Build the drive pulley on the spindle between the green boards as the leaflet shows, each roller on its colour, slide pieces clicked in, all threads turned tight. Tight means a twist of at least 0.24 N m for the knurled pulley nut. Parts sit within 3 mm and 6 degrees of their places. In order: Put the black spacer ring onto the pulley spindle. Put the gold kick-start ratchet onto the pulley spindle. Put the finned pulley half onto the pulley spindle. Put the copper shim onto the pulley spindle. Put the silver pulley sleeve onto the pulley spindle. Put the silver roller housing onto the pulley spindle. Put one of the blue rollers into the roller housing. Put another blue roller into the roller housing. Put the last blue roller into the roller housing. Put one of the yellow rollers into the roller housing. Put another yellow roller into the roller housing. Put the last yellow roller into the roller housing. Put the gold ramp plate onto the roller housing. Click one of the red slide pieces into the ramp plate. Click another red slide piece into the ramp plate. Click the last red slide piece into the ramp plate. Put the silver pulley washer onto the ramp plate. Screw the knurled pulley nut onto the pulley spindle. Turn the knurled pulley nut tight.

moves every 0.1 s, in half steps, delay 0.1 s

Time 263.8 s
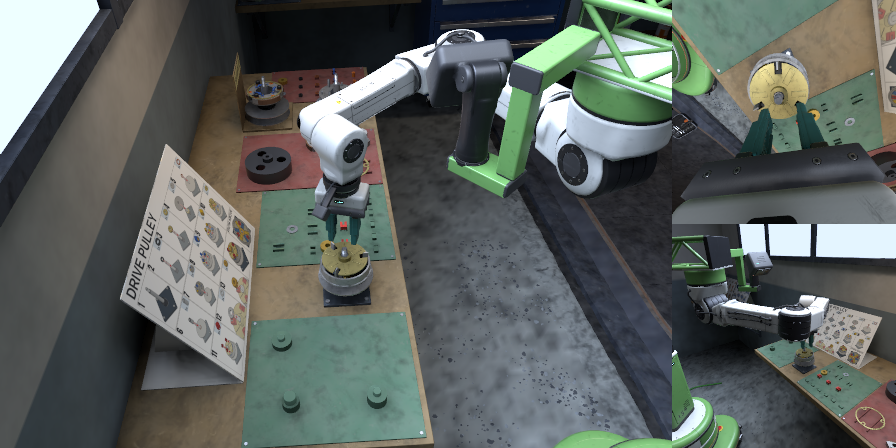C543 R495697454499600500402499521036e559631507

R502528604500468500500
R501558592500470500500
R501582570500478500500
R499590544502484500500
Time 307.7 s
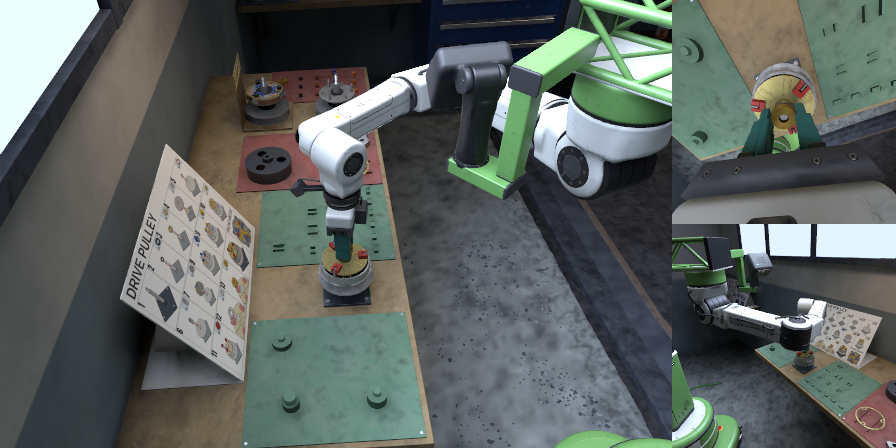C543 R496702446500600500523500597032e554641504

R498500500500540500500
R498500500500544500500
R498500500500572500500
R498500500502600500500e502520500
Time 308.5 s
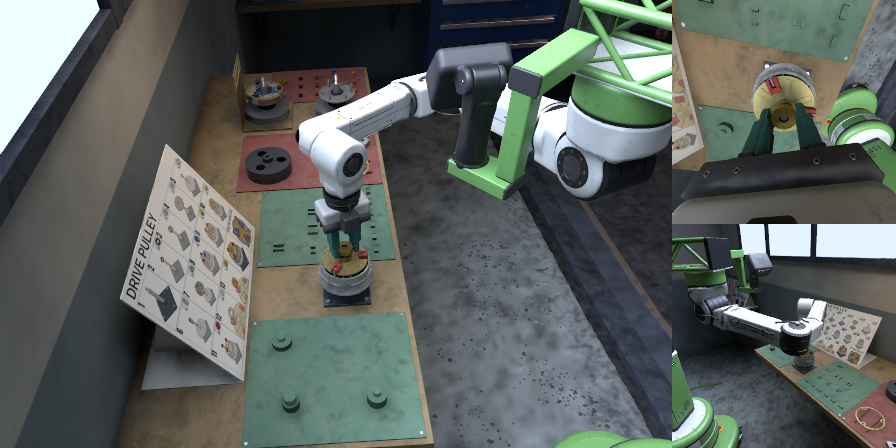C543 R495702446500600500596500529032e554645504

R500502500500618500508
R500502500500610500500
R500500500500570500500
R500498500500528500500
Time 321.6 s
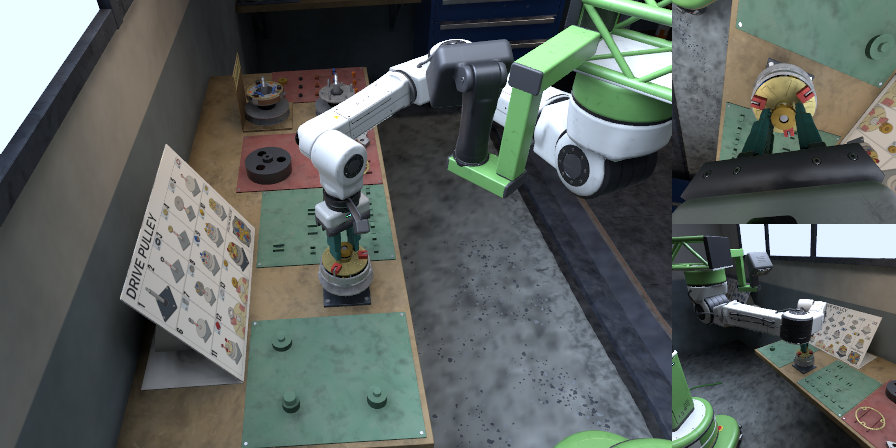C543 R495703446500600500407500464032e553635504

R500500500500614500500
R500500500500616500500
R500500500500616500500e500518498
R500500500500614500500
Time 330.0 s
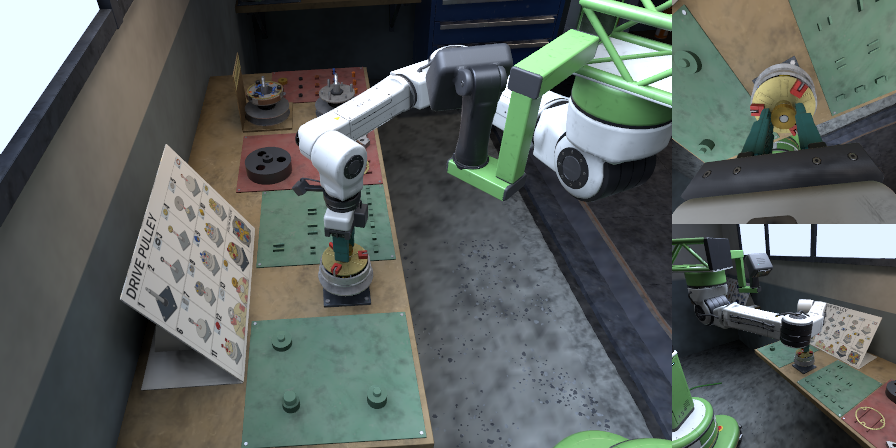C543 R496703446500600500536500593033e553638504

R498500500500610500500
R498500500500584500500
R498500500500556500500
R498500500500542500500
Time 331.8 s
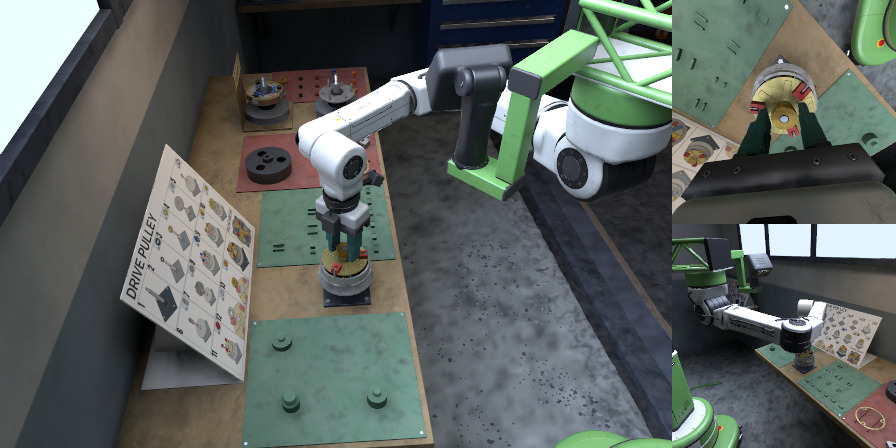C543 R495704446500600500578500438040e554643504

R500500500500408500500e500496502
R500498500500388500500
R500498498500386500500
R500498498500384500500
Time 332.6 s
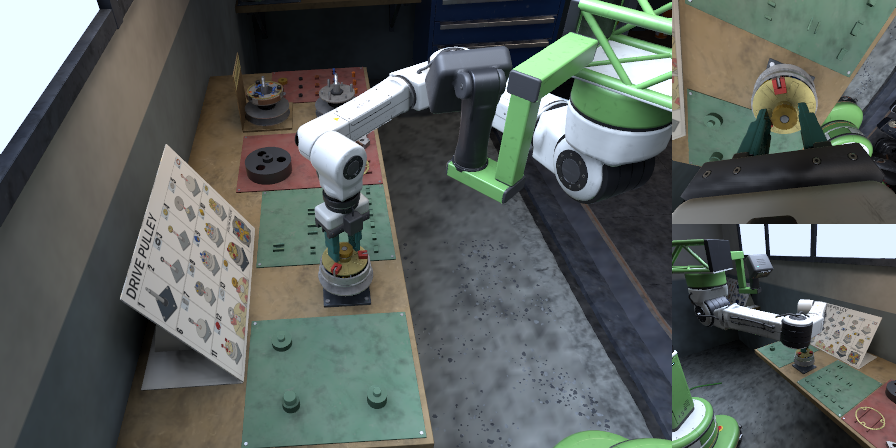C543 R495704446500600500569500572040e553638504

R502498500500386500500e502496502
R502498500498386500500
R500500500498386500500
R500500500500386500500
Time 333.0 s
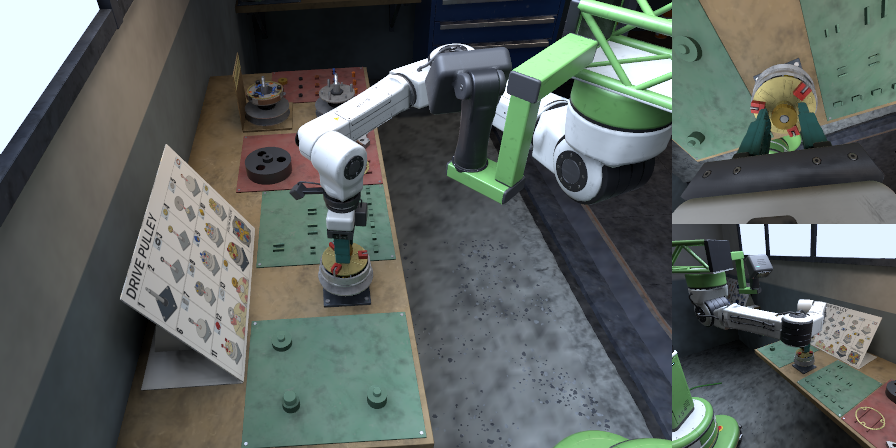C543 R495703446500600500503500600040e553637505

R500500500500386500500
R500498500500386500500
R500498500500386500500
R500500500500386500500
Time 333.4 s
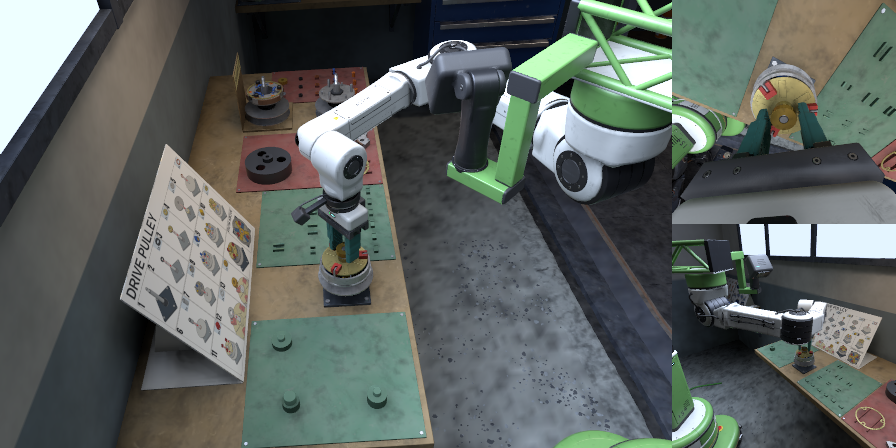C543 R495703446500600500421500562040e553635504

R500500500500386500500
R500500500500386500500
R502500498500386500500e502502502
R502500500500386500500
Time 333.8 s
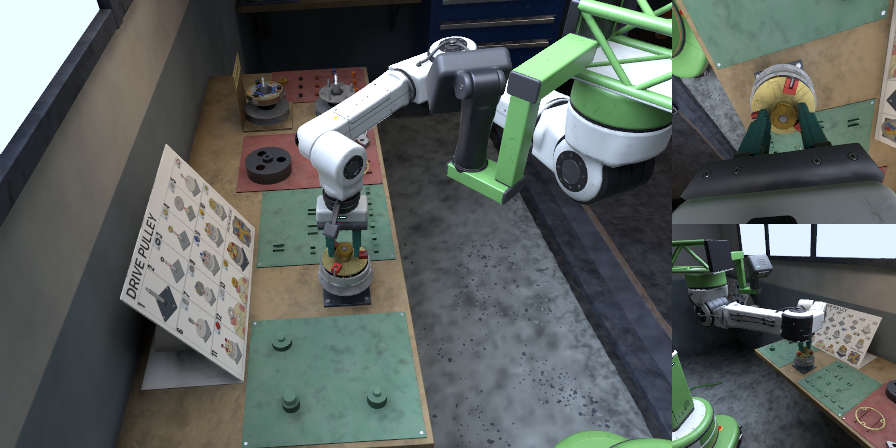C543 R495704446500600500401500483040e553634504

R500498500500386500500
R500498500500386500500
R500500500500386500500
R500500500500386500500
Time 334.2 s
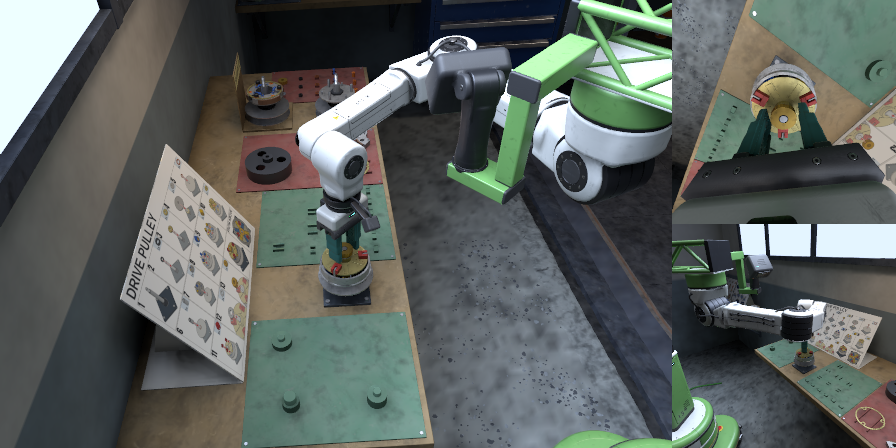C543 R495704446500600500446500416040e553633504

R500498500500386500487
R500498500500384500500
R500500500500392500500
R500500500500432500500
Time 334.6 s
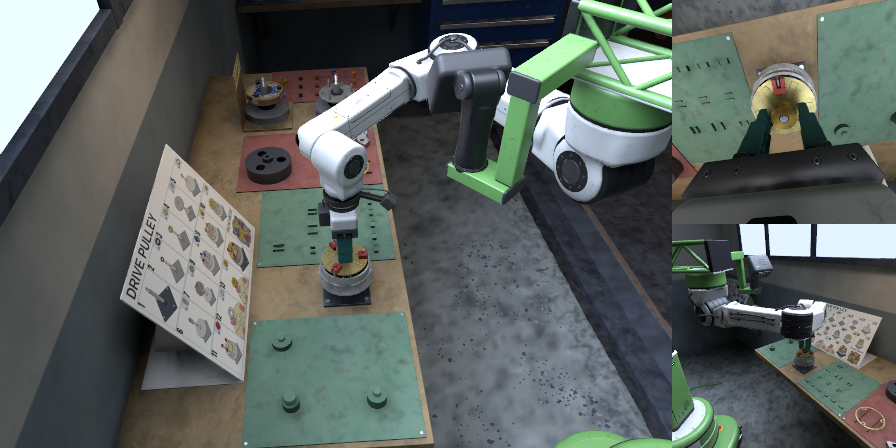C543 R495703446500600500527500404040e553632504

hold
R500500500500496500500
hold
hold
R500500500502500500492
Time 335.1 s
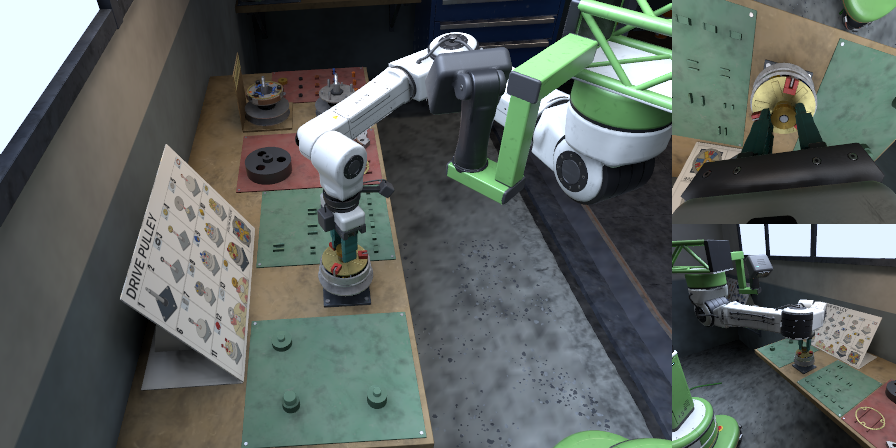C543 R495704446500600500546500411033e553632504

hold
hold
R500500500500546500500
R500500500500594500500e502510502
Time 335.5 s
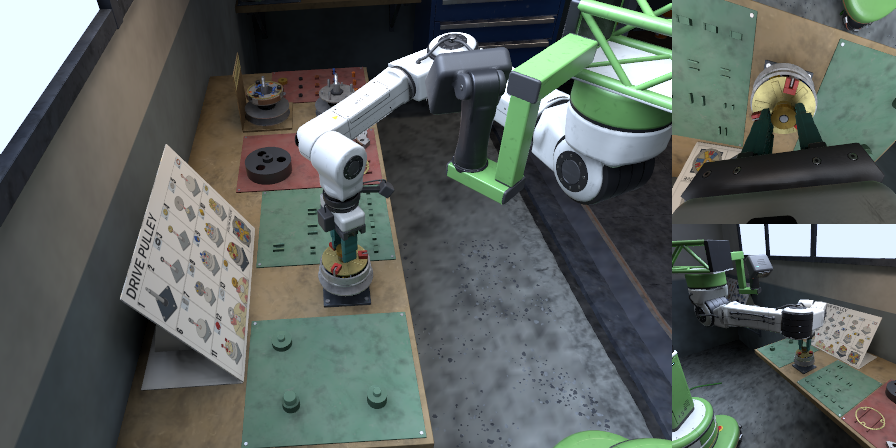C543 R495704446500600500535500406033e552632504

R500500500500614500500
R500500500500614500500
R500500500500614500500
R500500500500614500500
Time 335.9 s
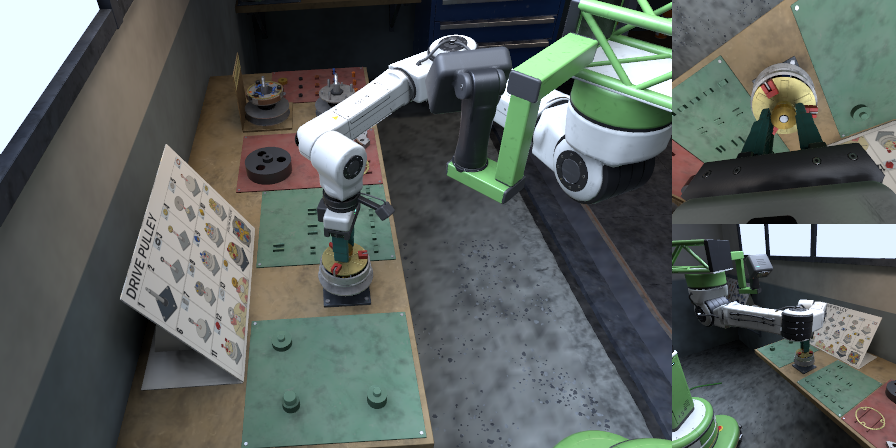C543 R495704446500600500463500407033e553633504

R500500500500614500500
R500500498500614500500e500508500
R500500498500614500500
R500500498500614500500
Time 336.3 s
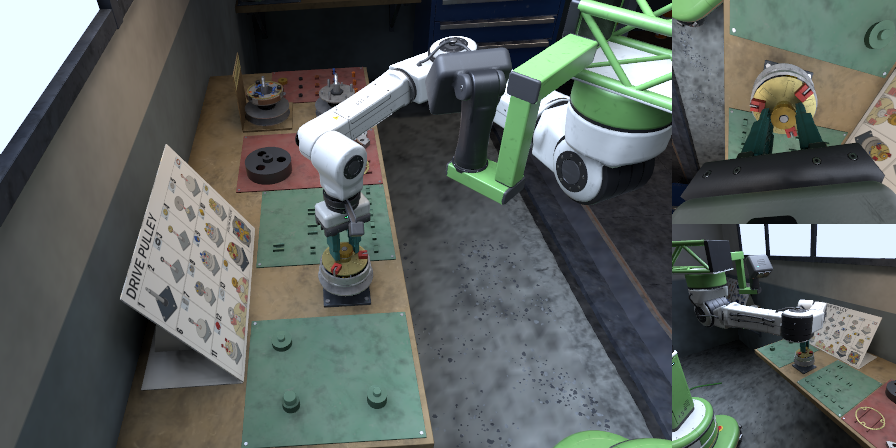C543 R495704446500600500403500474033e553634504

R500500498500614500500
R500500498500614500500
R500500498500616500500e500510500
R500500498500616500500
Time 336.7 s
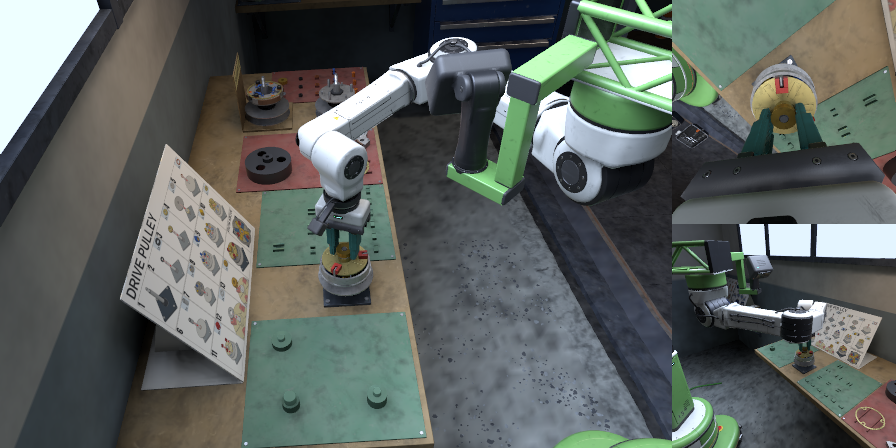C543 R496704446500600500416500555033e553635505

R498500498500614500500
R498500498500614500500e500510500
R498500498500614500500
R498500500500610502500
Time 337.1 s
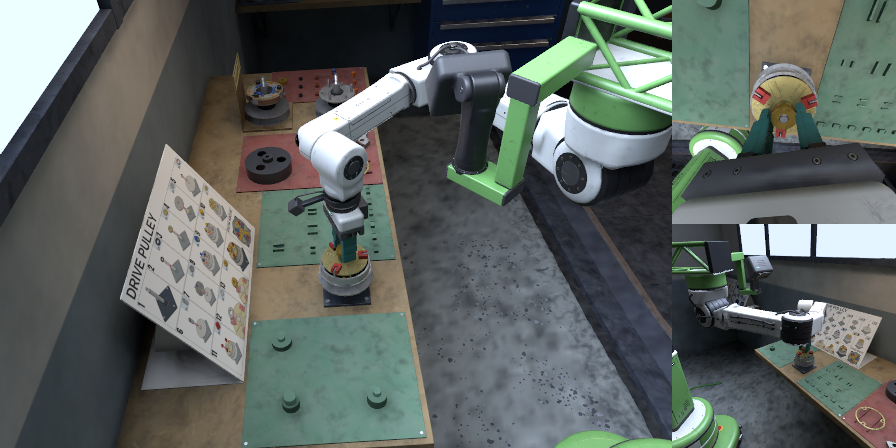C543 R496704446500600500474500597033e553636504

R498500500500584502500
R500500500500500500500
hold
hold
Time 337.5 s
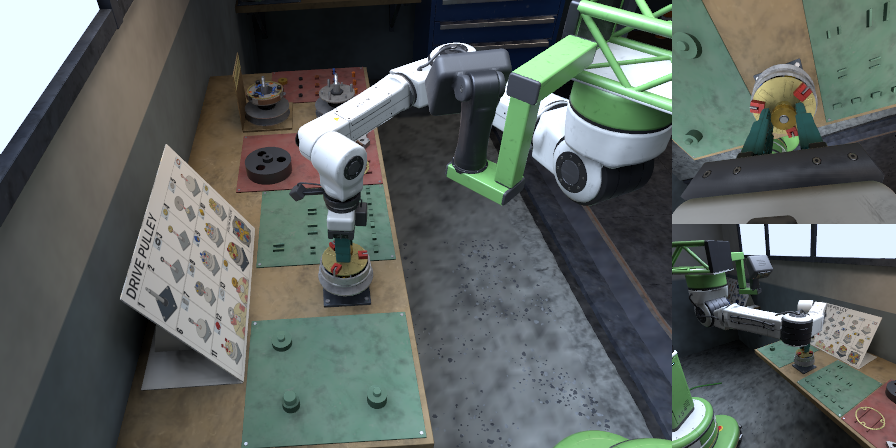C543 R495704446500600500504500600033e553637505

hold
R500500500500500500504
R500500500500500500492
R500500500500518500500
R500500500500544500500
R500500500500560500500
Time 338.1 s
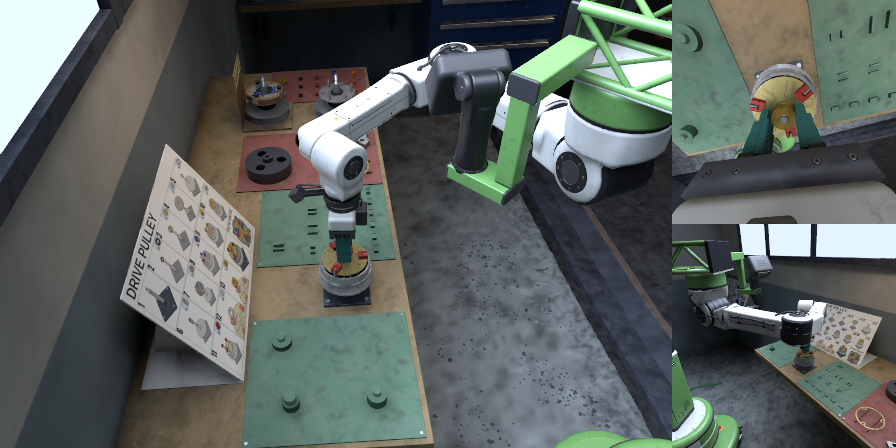C543 R495704446500600500512500599033e553637505

R500500500500562500500
R502498500500558500500
R502498500500550500500
R500498500500534500500
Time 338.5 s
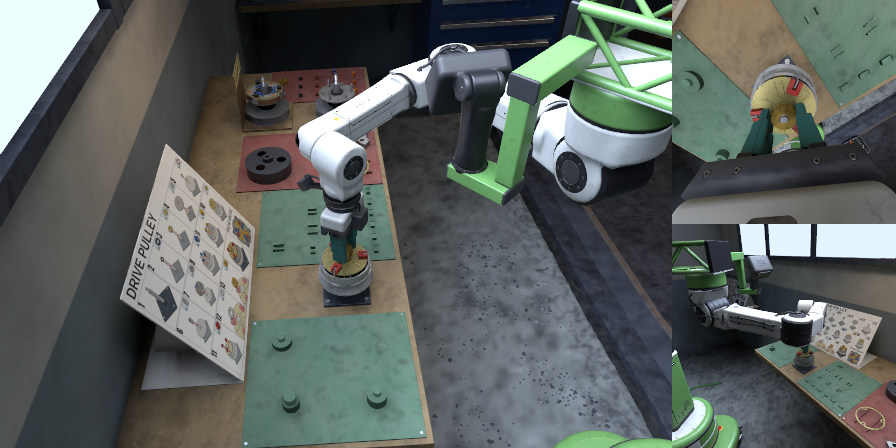C543 R496704446500600500552500585034e553637505

hold
R500500500500504500500
hold
hold
R500500500500522500500
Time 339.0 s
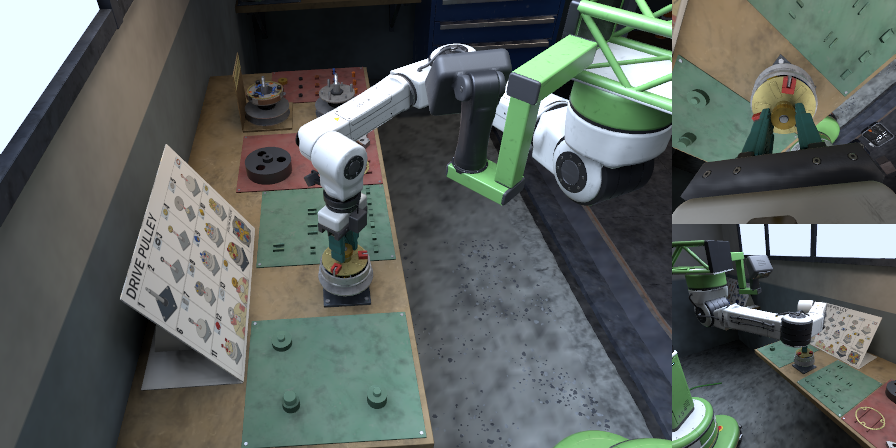C543 R495704446500600500561500579032e553637505

R500500500500538500500
R500500500500532500500
hold
hold
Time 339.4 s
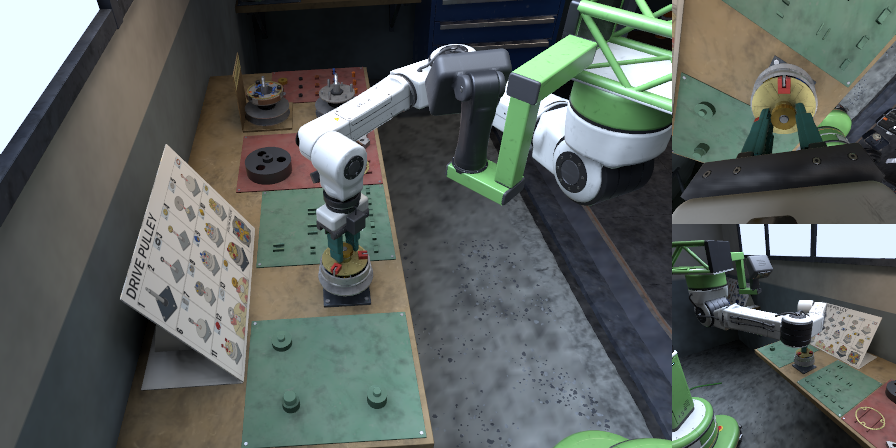C543 R495704446500600500574500567033e553638505

hold
R502500500500502500513
hold
hold
hold
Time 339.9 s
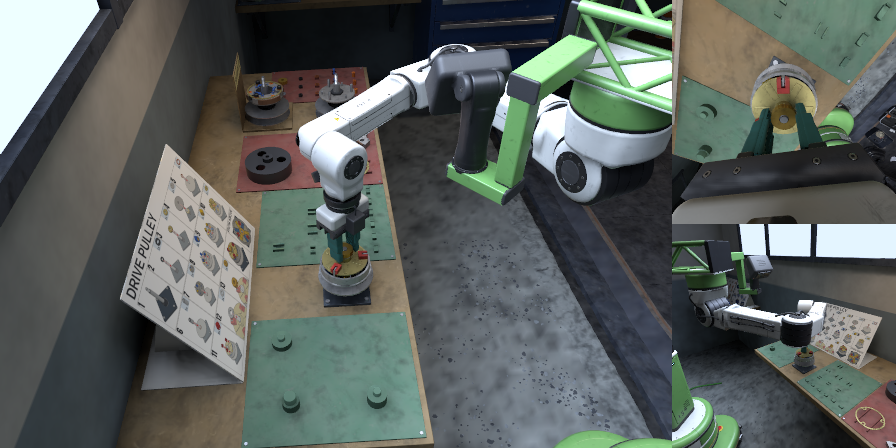C543 R496704446500600500575500566042e553638505

R500498500
hold
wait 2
R500486500
R500468500
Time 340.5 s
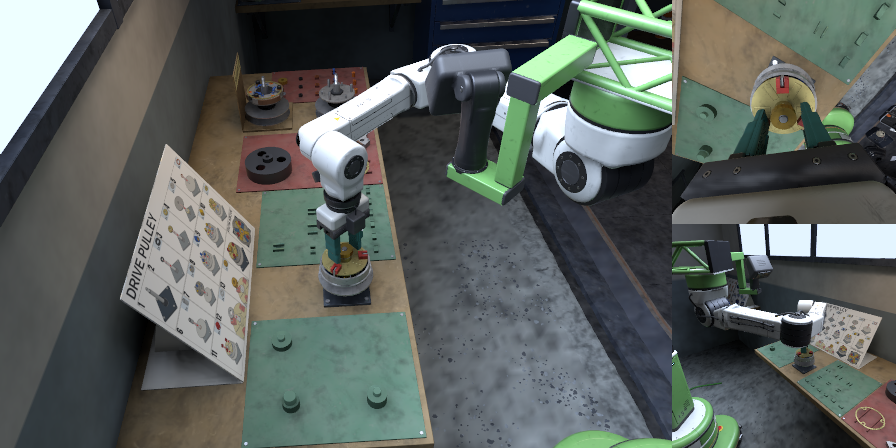C543 R496704446500600500575500566046e553637505

R504442500
R512422499
R534420501
R554430502500500500514
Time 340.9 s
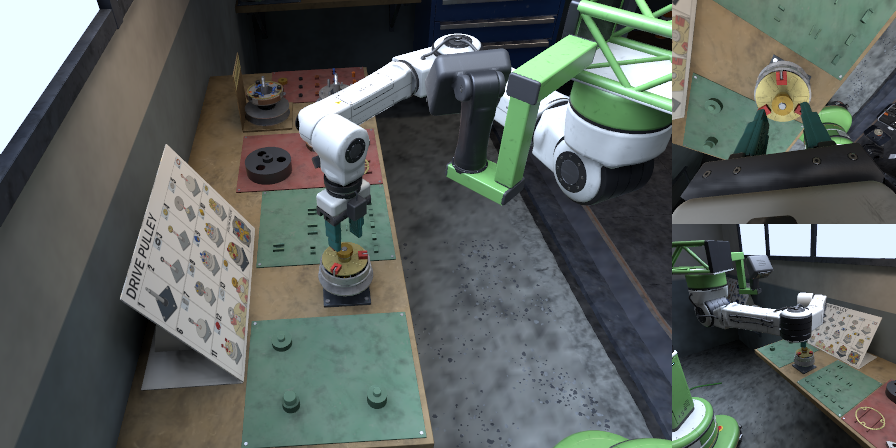C543 R497691446500600500575500566046e556629506

R558448502
R550462500
R536476501
R522486500
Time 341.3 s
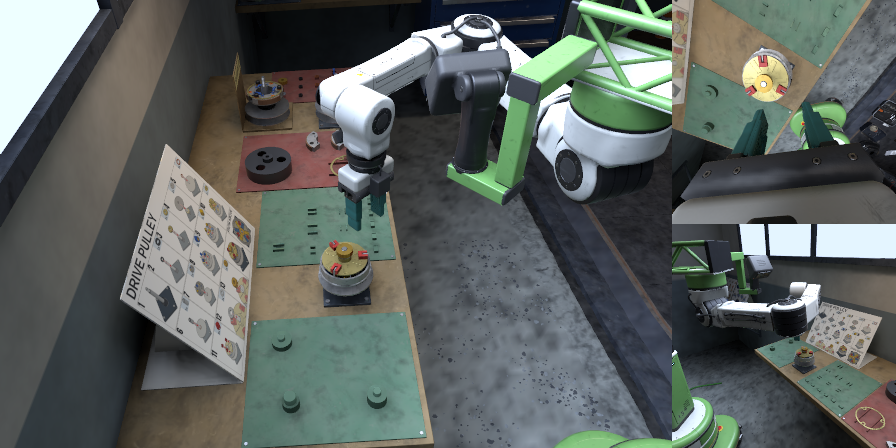C543 R508681446499600500575501566054e563624508

R510492499
hold
hold
hold
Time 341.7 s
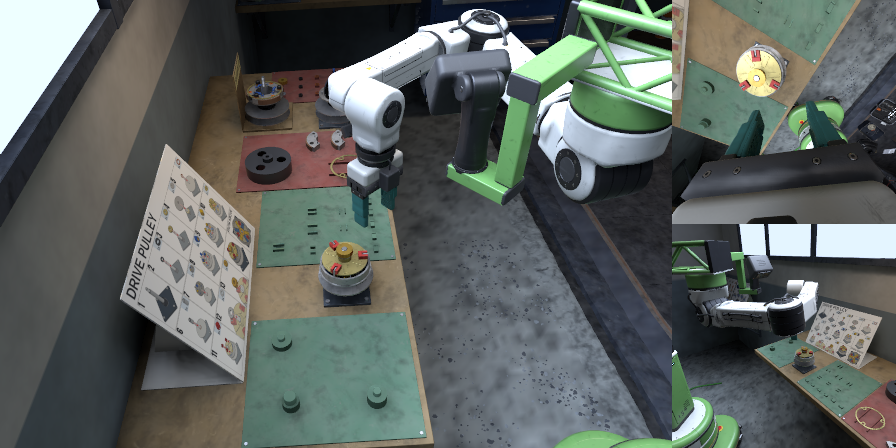C543 R511679447500600500575500566060e565623509

hold
hold
R500500498
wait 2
R500500500
hold
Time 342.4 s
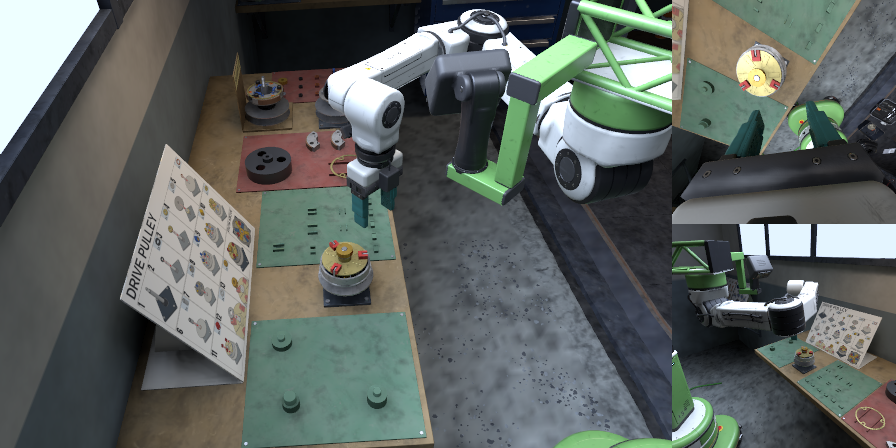C543 R511679446500600500575500566060e565623509

hold
hold
hold
hold
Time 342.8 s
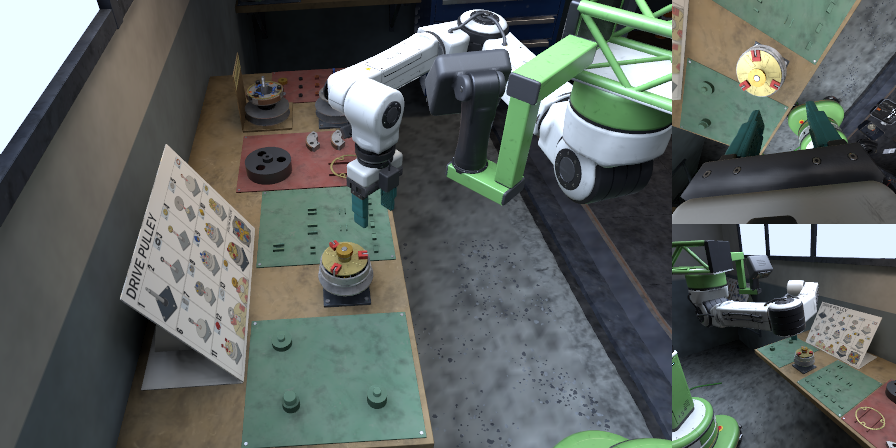C543 R510679446500600500575500566060e565623509

hold
hold
hold
hold
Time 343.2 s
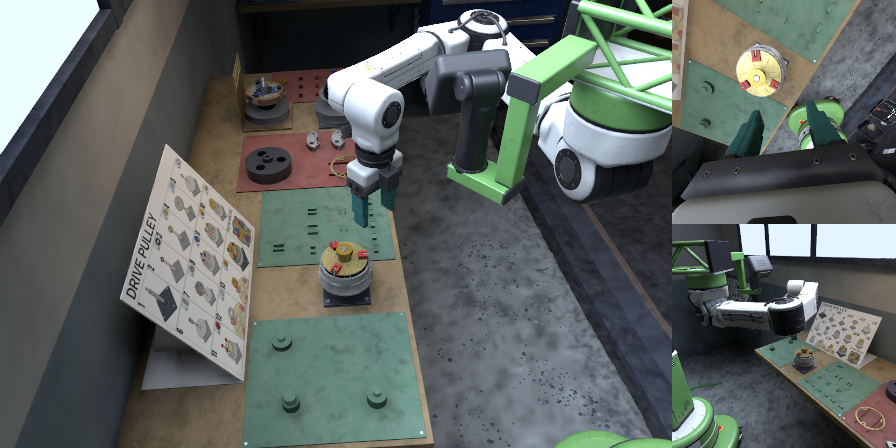C543 R510679446500600500575500566060e565623509

done
